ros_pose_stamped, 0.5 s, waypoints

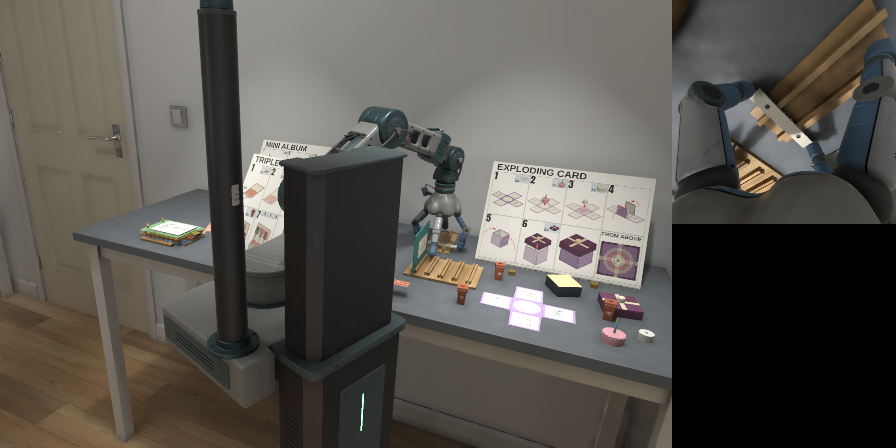R 48 -648 24, 0 0 -100, -91 -41 0, 108, tips 0 -63 158, 119 0 142, 0 64 157, -119 0 142. Base. Camera -678 553 557, 66 -68 -33, -71 -70 3
pose: {position: {x: 0.0482, y: -0.6480, z: 0.0242}, orientation: {x: 0.840, y: -0.543, z: 0.000, w: 0.000}}
gripper: {position: 0.1080}
thumb: {thumb_x: 0.0000, thumb_y: -0.0634, thumb_z: 0.1576}
index: {index_x: 0.1189, index_y: 0.0000, index_z: 0.1424}
middle: {middle_x: 0.0000, middle_y: 0.0636, middle_z: 0.1574}
ring: {ring_x: -0.1189, ring_y: 0.0000, ring_z: 0.1424}
base: {forward: 0.0000, left: 0.0000, turn_left: 0.000}

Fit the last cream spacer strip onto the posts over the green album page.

pose: {position: {x: 0.0482, y: -0.6483, z: 0.0547}, orientation: {x: 0.840, y: -0.543, z: 0.000, w: 0.000}}
gripper: {position: 0.0930}
thumb: {thumb_x: 0.0000, thumb_y: -0.0619, thumb_z: 0.1577}
index: {index_x: 0.1175, index_y: 0.0000, index_z: 0.1430}
middle: {middle_x: 0.0000, middle_y: 0.0609, middle_z: 0.1575}
ring: {ring_x: -0.1190, ring_y: 0.0000, ring_z: 0.1426}
